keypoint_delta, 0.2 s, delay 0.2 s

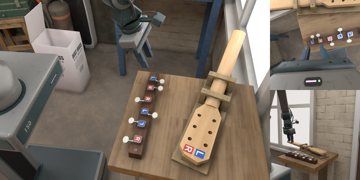R 22 435 534, 32 95 4, -36 16 -92, 34. Camera 588, -2 73 68, 100 3 0

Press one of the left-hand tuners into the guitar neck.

R518549540499507473513489467
